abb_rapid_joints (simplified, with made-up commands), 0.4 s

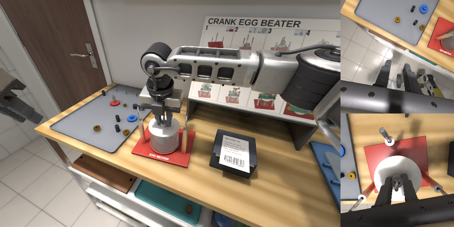R joints 97 9 -92 81 -93 89 86, 486 10 115, 16 -4 -99, -25 -97 0, 22. L joints 103 78 -74 125 -83 97 39, 376 299 228, 33 -6 -94, -17 -99 0, 27. Torso joints 382. Base. Camera 127 -2 419, 80 -2 -60, -2 -100 0
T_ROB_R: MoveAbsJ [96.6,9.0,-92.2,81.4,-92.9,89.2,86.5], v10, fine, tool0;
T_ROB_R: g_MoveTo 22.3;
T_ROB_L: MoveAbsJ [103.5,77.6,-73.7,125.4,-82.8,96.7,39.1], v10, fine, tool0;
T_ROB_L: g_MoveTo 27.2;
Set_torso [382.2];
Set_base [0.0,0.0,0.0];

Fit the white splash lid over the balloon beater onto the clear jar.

T_ROB_R: MoveAbsJ [96.5,9.0,-92.3,81.4,-93.0,89.1,86.5], v10, fine, tool0;
T_ROB_R: g_MoveTo 35.3;
